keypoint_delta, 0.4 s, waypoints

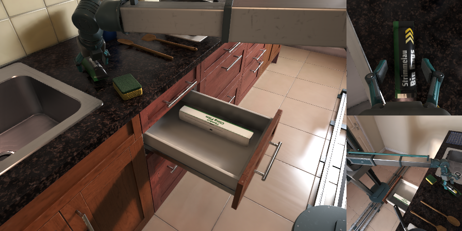R -289 383 733, -29 85 44, 84 0 54, 76. Base. Camera 714, -2 65 76, 100 3 0

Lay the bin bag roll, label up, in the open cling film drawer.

R490523517500500499500499500
